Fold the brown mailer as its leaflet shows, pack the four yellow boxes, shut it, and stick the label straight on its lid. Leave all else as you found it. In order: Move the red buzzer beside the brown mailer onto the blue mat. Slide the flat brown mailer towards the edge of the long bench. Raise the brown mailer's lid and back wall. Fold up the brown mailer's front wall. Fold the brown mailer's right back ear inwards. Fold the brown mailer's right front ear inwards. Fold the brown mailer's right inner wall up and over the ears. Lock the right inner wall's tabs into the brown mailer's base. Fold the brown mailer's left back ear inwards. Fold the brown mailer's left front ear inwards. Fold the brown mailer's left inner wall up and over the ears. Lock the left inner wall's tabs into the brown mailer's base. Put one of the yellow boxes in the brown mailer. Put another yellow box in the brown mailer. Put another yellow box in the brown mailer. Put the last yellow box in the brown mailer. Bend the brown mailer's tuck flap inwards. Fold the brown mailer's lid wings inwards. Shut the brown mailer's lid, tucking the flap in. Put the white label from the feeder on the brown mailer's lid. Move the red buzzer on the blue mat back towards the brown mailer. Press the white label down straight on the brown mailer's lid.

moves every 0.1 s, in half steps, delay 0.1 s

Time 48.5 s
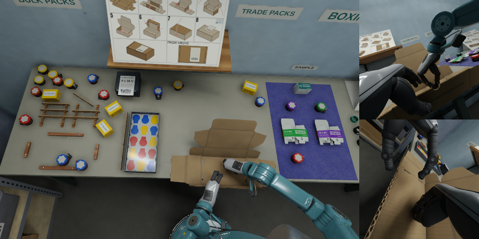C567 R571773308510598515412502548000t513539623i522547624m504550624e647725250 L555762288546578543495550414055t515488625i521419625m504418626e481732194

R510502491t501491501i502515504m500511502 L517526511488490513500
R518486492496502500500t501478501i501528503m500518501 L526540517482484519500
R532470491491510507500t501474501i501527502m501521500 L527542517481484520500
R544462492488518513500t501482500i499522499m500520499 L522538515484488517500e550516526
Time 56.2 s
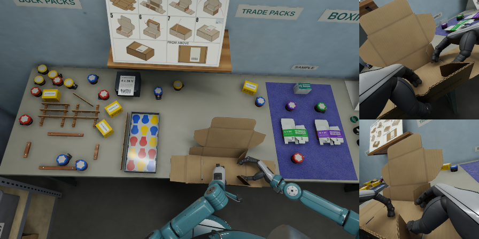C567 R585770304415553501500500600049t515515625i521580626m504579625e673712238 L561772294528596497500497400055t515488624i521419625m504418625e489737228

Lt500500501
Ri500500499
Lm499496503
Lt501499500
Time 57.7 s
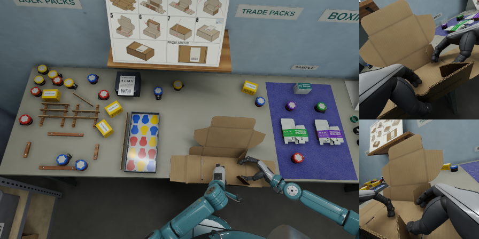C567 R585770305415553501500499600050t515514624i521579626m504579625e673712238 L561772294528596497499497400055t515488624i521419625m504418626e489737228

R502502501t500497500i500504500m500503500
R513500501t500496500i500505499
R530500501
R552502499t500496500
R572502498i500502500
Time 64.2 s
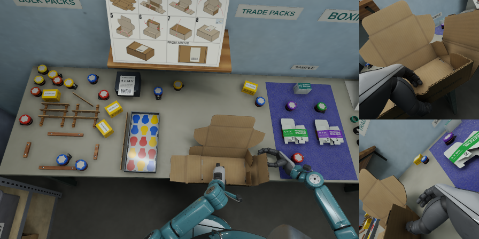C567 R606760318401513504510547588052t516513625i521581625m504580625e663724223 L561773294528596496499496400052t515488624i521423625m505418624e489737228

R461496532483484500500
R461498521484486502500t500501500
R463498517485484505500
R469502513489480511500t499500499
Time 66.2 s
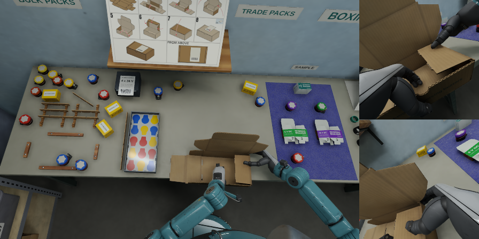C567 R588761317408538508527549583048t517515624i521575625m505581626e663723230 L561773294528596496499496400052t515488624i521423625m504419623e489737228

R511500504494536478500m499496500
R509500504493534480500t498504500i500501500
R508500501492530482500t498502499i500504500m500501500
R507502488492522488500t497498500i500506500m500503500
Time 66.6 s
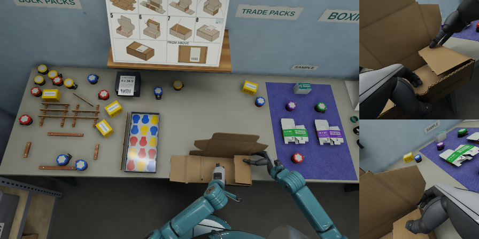C567 R591761318418551526552548571046t518515625i521575625m504577625e654730224 L561773294528596496499496400052t515488624i521423625m504419623e489737228

R504502474491514494500
R502504462490506498500t495499500
R499504459488502502500e511496478
R500506457490500504500t495501499e518494477
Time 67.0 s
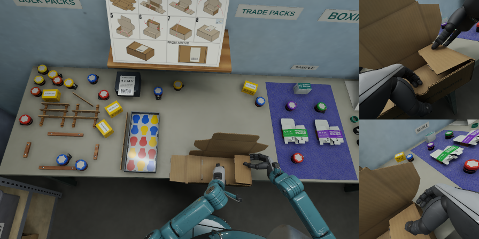C567 R591761312422556529559551562053t518512625i521580625m504580625e650732220 L561773294528596496499496400052t515488624i521423625m504420623e489737228

R499506459489500506500t494501499
R498506461491498507500
R498504467493498506500t494502500
R499504480494498504500
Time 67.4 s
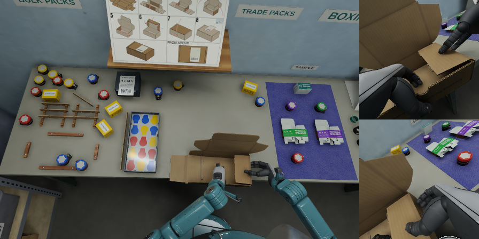C567 R591762304419554525557558559053t516512624i521580625m504580625e653731216 L561773294528596496499496400052t515488624i521423625m504420623e489737228

Rt495503500
R501502498500500500500
Rt496503500
hold
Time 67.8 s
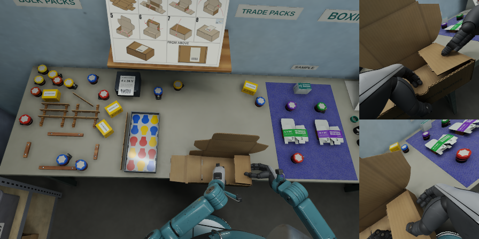C567 R591762302418553523556560557053t515512624i521580625m504580625e654731215 L561773294528596496499496400052t515488624i521423625m504420623e489737228

R501502498t496503500 L499514491496500500500i500499500m500502502
R500502496501502498500 L497506490500500500500t501500500i500496500m500499502
R500502494t496504499 L497492490505500498500t500499500i500503500m500503502
L497474492510500497500
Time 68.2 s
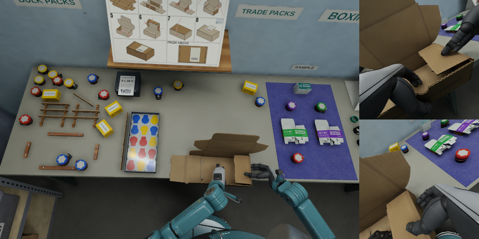C567 R591762302419553524556560557052t515513625i521580625m504580625e653731214 L560772294527596498499498400053t515488624i521421625m505418625e488738227

Rt497503499 L497446497512500498500i500504500m499505500
L496420499t500494500i500503500m500502500
L512414509500498496500t502478497i499512498m500506498e516496541
L540426529496496490500t503465492i499520495m500510497e530492570
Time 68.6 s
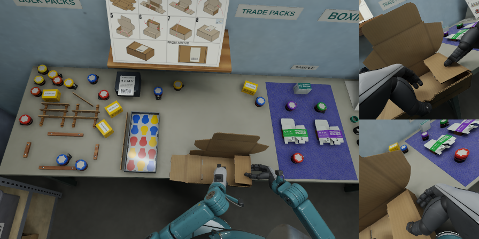C567 R591762302419553524556560557052t515513624i521580625m504580625e653731214 L560760293529596504499504400046t515486624i521427625m504424625e488738226

Rt497503500 L565450543491494484500t503469491i499518494m500509497e539486585
L576478548491492479500t499512503i501489502m500497502e549486567
R501504498501500503500 L564504540493492480500t498523506
R503504499500502506500 L534532522495496485500
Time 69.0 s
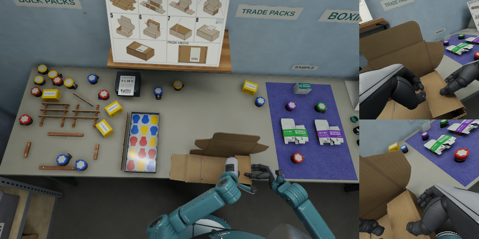C567 R591762302419553524556560557052t515513624i521580625m504580625e653731213 L573751301540592500504498400019t516466622i521435624m504429624e496735240

R504504501497502514500 L512552509498498484500
R507506503493502523500 L501560503500500478500
R509506504492504531500 L506560500500500472500m500499500
R511506504492504536500t502499500 L513556499499500470500
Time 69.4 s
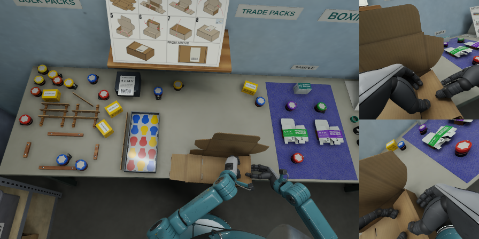C567 R592763302413543524549569554049t512516624i521580625m504580625e655730213 L577761303552586499505496400039t515480624i521426625m504426625e496736238

R511506504492504536500t503498500 L518546499499500471500
R510506506490506535500 L518534499500500478500
R509506506491504529500 L514522497500500494500
R506504502494502521500 L510514497501500513500e517500507
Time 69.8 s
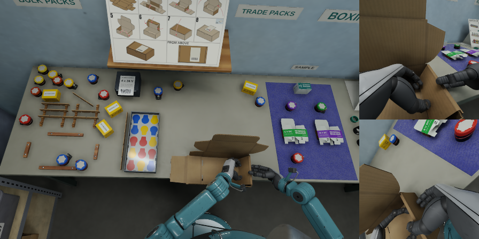C567 R593763303406522525532582547051t515514624i521580625m504580625e659728212 L581769303566575498504494400040t516480624i521426625m504425625e493737233

R502502501497502512500t500499500 L507512499501500529500e526498515
R497502501 L506512502502500533500i500499500e534498518
R493502501 L506508500501500529500e533498515
R491504501 L513502499i499499500
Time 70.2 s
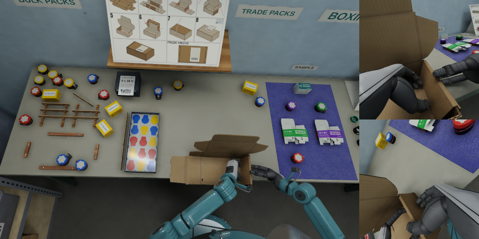C567 R594763303405515526526585546052t515513624i521580625m504580625e660727212 L582772303551586499505496400040t515481624i521426625m504426625e498737235

R491504501497500501500 L518498499500500506500
R490502503492504503500m500501501 L520496499
R488500504488506504500 L522494498
R486498503486506503500 L529492499i501500500
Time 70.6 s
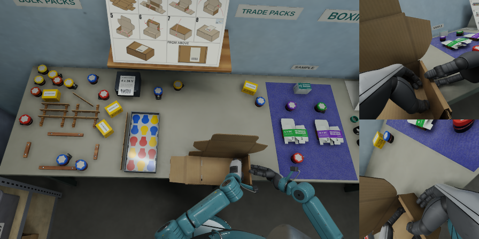C567 R593764304405516527526587542051t515513624i521580625m504579624e659728212 L584772303546589500506497400040t513480624i520425625m504425625e503737236

R482500501488504502500m500502501 L529490499t503501500
R482500501m500502501 L522492498
R477500499m500502502 L525492497
R475500499498498506500 L527490498t506502501i504502501e508496512
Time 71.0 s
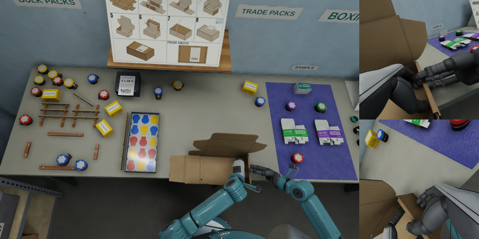C567 R593764305406518529528589536051t515513624i521580625m505580624e657729213 L586771303545589500506497400040t512479624i518424625m504425625e506736237

Rm499502503 L527490496e504496517
R473500498m498502504 Lt508503501
L524494494t510503501i506503500
L519496495t510504501e497496507
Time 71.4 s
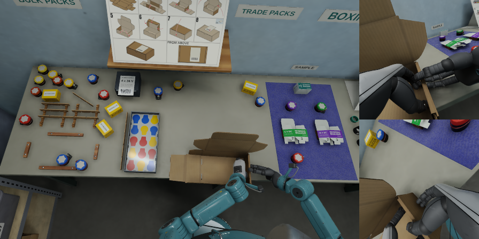C567 R593764305406519529529589535052t515513624i521580625m505580623e657729214 L587771303544590500507497400039t510479624i518424626m504425625e506736238

R472502495504496506500 L515500495t511504501e490496509
R477502493513492505500m498502504 L510502496t511504501i505504500e491498505
R482502491519488506500m498503505 L510504496t511504501i505504500e496502500
R486504492522488504500 L513504494
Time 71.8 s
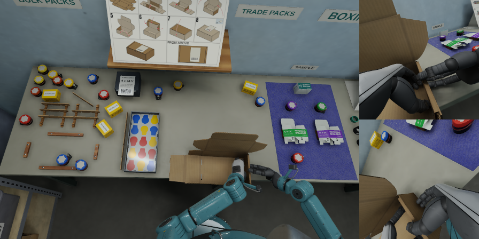C567 R593763305406519528529586542052t515513624i521580625m504580625e657729213 L586772303545589500507497400040t514480624i521425626m504425625e504735240

R488504493525488501500e511494494 Li503503499
R487506495529486499500 L516502493
R487506495529484497500 L514502493
R486506497530486495500m500506502
